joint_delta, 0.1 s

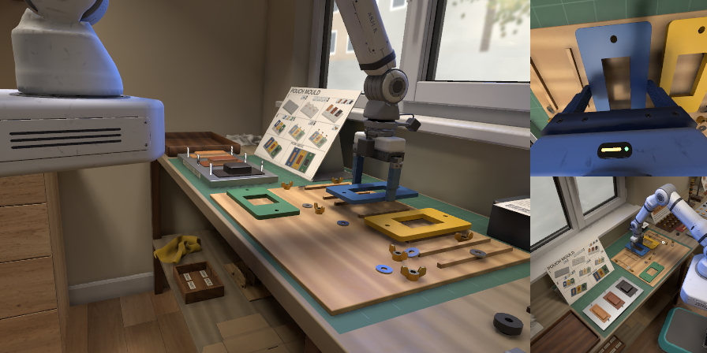R joints 20 59 90 1 31 -6, 609 -203 55, 0 1 -100, -26 -96 -1, 99. Torso joints 610. Base. Camera -95 -633 270, 64 73 -24, 76 -65 5

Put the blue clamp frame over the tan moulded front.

R467453547499502533490 B500500500
